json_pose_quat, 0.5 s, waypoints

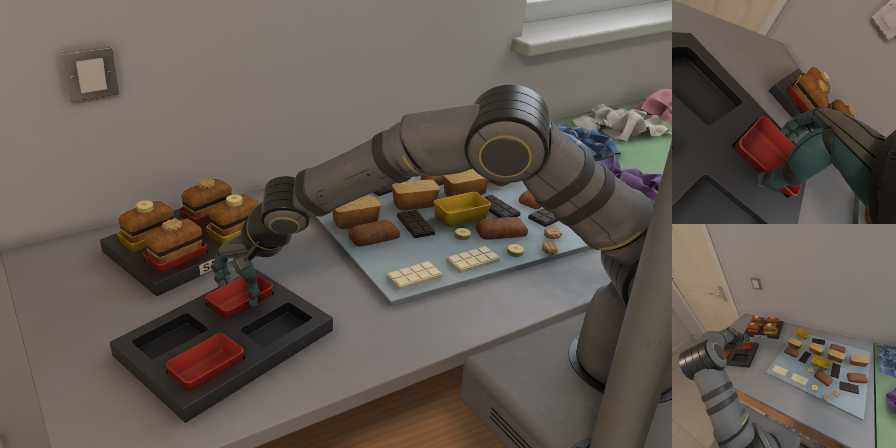R 466 400 41, 0 0 -100, 95 30 0, 58, tips 13 3 104, 18 73 105, 3 74 105. Base. Camera -397 692 693, 76 -41 -51, -47 -88 1
{"arm": {"position": [0.466, 0.400, 0.041], "rotation": [0.000, -0.590, -0.808, 0.000], "gripper": 0.058, "thumb": [0.013, 0.003, 0.104], "index": [0.018, 0.073, 0.105], "middle": [0.003, 0.074, 0.105]}, "base": [0.000, 0.000, 0.000]}

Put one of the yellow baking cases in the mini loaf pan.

{"arm": {"position": [0.468, 0.399, 0.058], "gripper": 0.066, "thumb": [0.013, 0.000, 0.104], "index": [0.018, 0.078, 0.105], "middle": [0.003, 0.079, 0.105]}}
